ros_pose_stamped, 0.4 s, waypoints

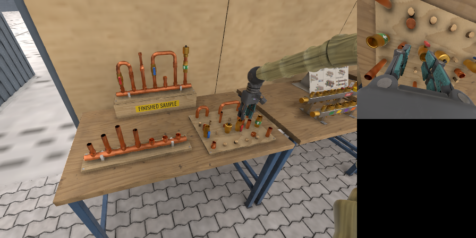R 780 -572 109, 0 1 -100, -3 100 1, 39. Base. Head -14 37. Camera 135 -22 649, 78 -19 -60, -24 -97 0
pose: {position: {x: 0.7801, y: -0.5718, z: 0.1088}, orientation: {x: 0.016, y: -1.000, z: -0.003, w: 0.000}}
gripper: {position: 0.0385}
base: {forward: 0.0000, left: 0.0000, turn_left: 0.000}
head: {pan: -0.243, tilt: 0.644}

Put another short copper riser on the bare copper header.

pose: {position: {x: 0.7827, y: -0.6158, z: 0.0892}, orientation: {x: 0.016, y: -1.000, z: 0.000, w: 0.000}}
head: {pan: -0.242, tilt: 0.645}
